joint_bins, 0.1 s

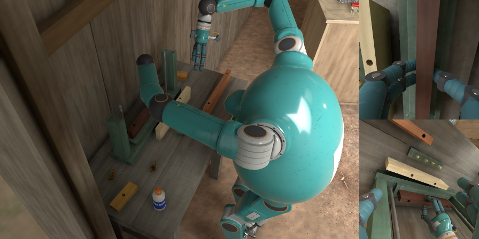R joints 78 88 -57 116 -65 73 106, 407 -228 249, 1 40 -92, -51 79 34, 110, tips 0 -64 146, 12 63 147, -12 63 147. L joints 96 13 -78 49 -91 84 53, 538 -45 93, -5 2 -100, 100 -3 -5, 15, tips 0 24 145, 12 -9 147, -12 -8 146. Torso joints 469. Base. Camera -11 824 1162, 28 -60 -75, -91 -42 0

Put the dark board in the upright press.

128 128 128 128 128 128 128 222 128 128 128 128 128 128 128 128 128 128 128 128 128 128 128 128 0 128 137 134 128 121 134 128 121 133 128 128 128 128
